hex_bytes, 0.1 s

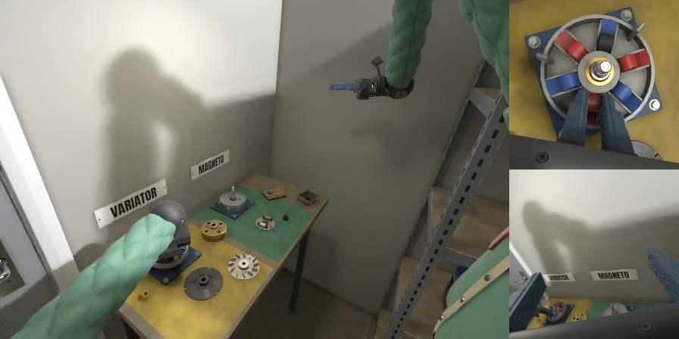R 294 106 902, -99 7 15, 16 14 98, 110. L -237 565 545, -19 91 36, 89 1 45, 14. Base. Camera 624, 2 44 90, 100 -4 0

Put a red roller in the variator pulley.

8008008008008008000008007FD804800800800FF6800800800
